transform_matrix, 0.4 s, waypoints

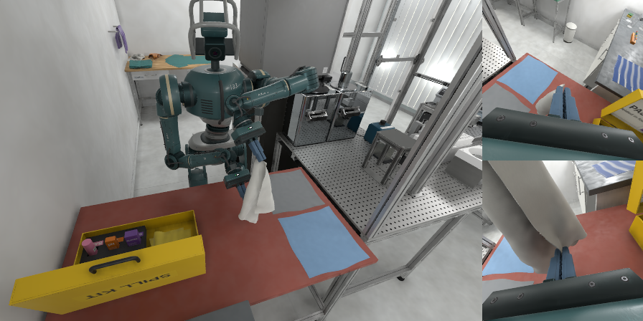R 472 22 150, 86 15 -49, 13 -99 -7, 2. L 504 54 384, 71 28 -64, 38 -93 1, 3. Base. Camera 1078 -215 843, -76 26 -60, 30 95 4
right matrix: 0.491 0.131 0.861 0.472 0.002 -0.989 0.150 0.022 0.871 -0.071 -0.486 0.150; gripper: 0.002
left matrix: 0.591 0.375 0.714 0.504 0.246 -0.927 0.284 0.054 0.769 0.008 -0.640 0.384; gripper: 0.003
base: 0.000 0.000 0.000

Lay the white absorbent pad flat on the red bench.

right matrix: 0.493 0.154 0.856 0.472 0.042 -0.987 0.153 0.017 0.869 -0.040 -0.493 0.153; gripper: 0.000
left matrix: 0.599 0.355 0.718 0.503 0.239 -0.935 0.263 0.056 0.765 0.014 -0.644 0.384; gripper: 0.005
